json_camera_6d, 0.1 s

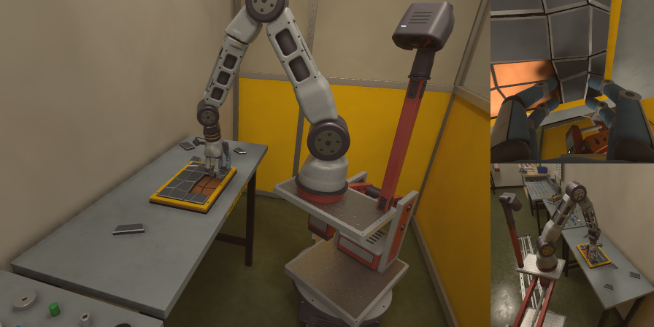R -97 29 1117, 12 80 58, 35 -58 73, 46, tips 18 -30 145, 18 32 146, -18 29 146, -18 -30 146. Base. Camera 546, 2 -90 -43
{"arm": {"position": [-0.097, 0.029, 1.117], "rotation": [-0.930, -0.119, 0.347, 0.349, -0.583, 0.734], "gripper": 0.046, "thumb": [0.018, -0.030, 0.145], "index": [0.018, 0.032, 0.146], "middle": [-0.018, 0.029, 0.146], "ring": [-0.018, -0.030, 0.146]}, "base": [0.000, 0.000, 0.000]}

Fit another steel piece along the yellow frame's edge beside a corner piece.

{"arm": {"position": [-0.097, 0.021, 1.114], "rotation": [-0.930, -0.116, 0.348, 0.347, -0.585, 0.733], "gripper": 0.049, "thumb": [0.018, -0.033, 0.147], "index": [0.018, 0.031, 0.146], "middle": [-0.018, 0.030, 0.147], "ring": [-0.018, -0.031, 0.147]}, "base": [0.000, 0.000, 0.000]}
